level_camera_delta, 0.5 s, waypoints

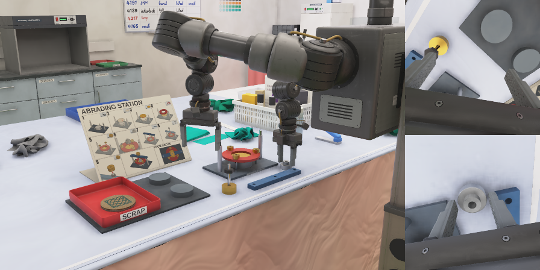R 323 564 1576, 0 100 0, 62 -1 -79, 50. L -13 425 1363, 0 100 0, -93 0 37, 110. Base. Camera 596, 0 28 96, 100 2 0

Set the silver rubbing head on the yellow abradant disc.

R500485500500500500463 L500500500 B500500500
